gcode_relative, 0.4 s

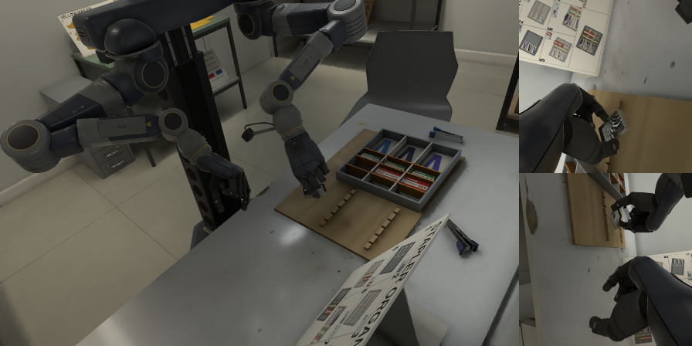R 368 -244 831, 32 -38 -87, 77 64 0, 26, tips 15 18 125, 15 75 126, 6 44 74, -10 40 66, -22 39 60. L 491 -79 827, 22 26 -94, -74 67 1, 16, tips 15 -25 125, 15 -69 125, 6 -44 67, -10 -42 59, -21 -40 54. Base. Camera 908 -579 1397, -62 50 -61, 71 68 -16

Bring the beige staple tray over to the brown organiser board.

T1 G91 G1 X0.0 Y0.0 Z0.0 A0.0 B0.0 C0.0 S26.7
T2 G91 G1 X4.9 Y-18.2 Z-1.0 A0.0 B0.3 C-28.8 S0.8
